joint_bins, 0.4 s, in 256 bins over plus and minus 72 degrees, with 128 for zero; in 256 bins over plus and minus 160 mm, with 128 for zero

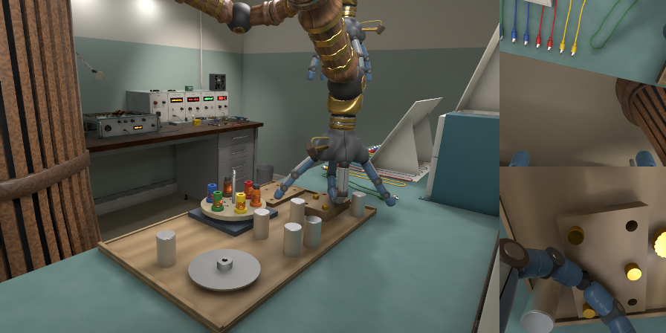R joints 19 77 -121 74 84 -57 -30, 715 -68 39, 0 0 -100, 0 100 0, 10, tips 0 -14 162, 137 0 164, 0 15 162, -134 0 168. L joints 45 72 -74 84 69 -103 145, 778 327 337, 0 0 -100, 37 -93 0, 195, tips 0 110 179, 110 0 179, 0 -110 179, -110 0 179. Torso joints 565. Camera 548 -838 330, -5 96 -26, 100 6 3

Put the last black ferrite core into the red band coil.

130 131 130 133 128 125 130 0 128 128 128 121 128 133 128 128 128 130 128 129 128 128 128 128 128 128 128 255 128 128 128 128 128 128 128 128 128 128 128 128 128
